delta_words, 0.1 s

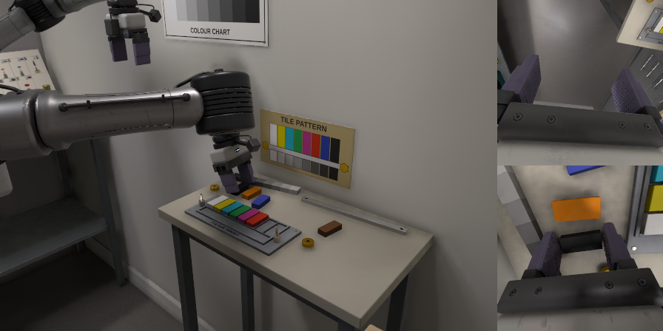R -34 441 918, 27 94 -21, -60 0 -80, 56. L -298 133 1016, 0 100 0, 73 0 -68, 94. Base. Camera 464, -1 39 92, 100 3 0

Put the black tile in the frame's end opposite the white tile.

R right 0 close 16
